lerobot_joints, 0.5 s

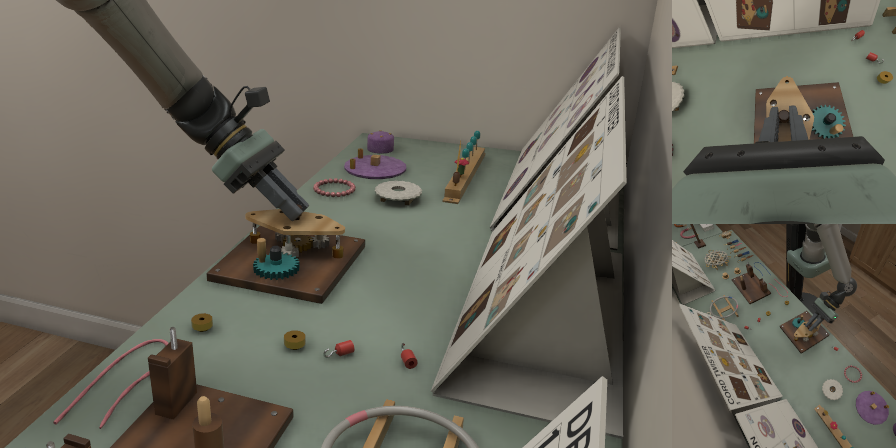R joints 56 40 38 106 89 -63 126, 487 -392 856, -1 -75 -67, -100 1 1, 14. Torso joints 413. Camera -370 -765 1260, 85 31 -42, 34 -94 0
{"j1.pos": 55.6, "j2.pos": 40.0, "j3.pos": 38.1, "j4.pos": 106.5, "j5.pos": 89.3, "j6.pos": -62.9, "j7.pos": 126.4, "grip.pos": 13, "t1.pos": 412.9}

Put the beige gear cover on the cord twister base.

{"j1.pos": 55.5, "j2.pos": 41.0, "j3.pos": 38.1, "j4.pos": 106.2, "j5.pos": 88.4, "j6.pos": -63.1, "j7.pos": 127.1, "grip.pos": 7, "t1.pos": 413.1}
